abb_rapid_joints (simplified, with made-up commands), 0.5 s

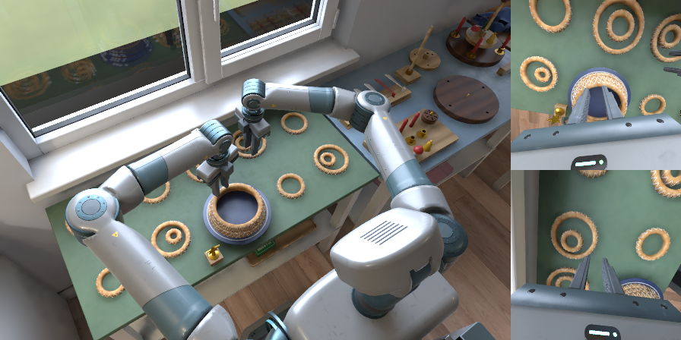R joints 83 28 -83 85 -96 93 -39, 679 -154 85, 0 0 -100, -100 -8 0, 29. L joints 96 20 -96 102 -86 84 -78, 570 27 123, 1 -2 -100, 35 -94 2, 30. Torso joints 608. Base. Camera 31 286 1131, 45 -32 -83, -53 -85 4
T_ROB_R: MoveAbsJ [83.2,28.4,-82.9,85.2,-96.5,93.1,-38.5], v10, fine, tool0;
T_ROB_R: g_MoveTo 28.5;
T_ROB_L: MoveAbsJ [95.8,20.5,-96.0,102.4,-86.0,83.9,-78.1], v10, fine, tool0;
T_ROB_L: g_MoveTo 30.2;
Set_torso [608.3];
Set_base [0.0,0.0,0.0];

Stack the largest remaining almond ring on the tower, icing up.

T_ROB_R: MoveAbsJ [83.0,15.4,-83.8,78.3,-97.8,92.6,-32.4], v200, fine, tool0;
T_ROB_L: MoveAbsJ [95.3,34.9,-98.1,99.7,-86.9,83.9,-93.3], v300, fine, tool0;
Set_torso [607.4];
Set_base [0.0,-0.1,0.0];
